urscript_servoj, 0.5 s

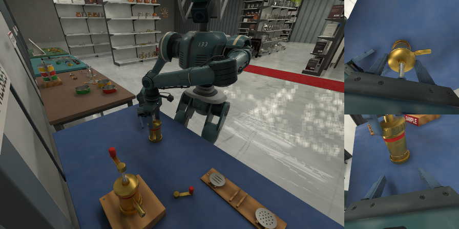R joints -3 40 -30 114 -109 35 -46, 383 -84 28, 41 78 -47, 89 -46 0, 84. L joints 91 14 -105 94 -89 76 -169, 430 7 112, 0 1 -100, 93 38 0, 70. Torso joints 399. Base. Camera 849 497 545, -64 -57 -52, -66 75 -1
servoj([-0.0474, 0.7052, -0.5301, 1.9895, -1.8957, 0.6170, -0.7977]) # right
rq_move(59) # right
servoj([1.5969, 0.2496, -1.8346, 1.6323, -1.5619, 1.3189, -2.9448]) # left
rq_move(92) # left
set_torso([0.399])
set_base([0.000, 0.000, 0.0000])

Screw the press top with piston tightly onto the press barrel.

servoj([-0.0474, 0.7053, -0.5298, 1.9902, -1.8961, 0.6174, -0.7968]) # right
servoj([1.5931, 0.2491, -1.8385, 1.6349, -1.5668, 1.3144, -2.9411]) # left
rq_move(64) # left
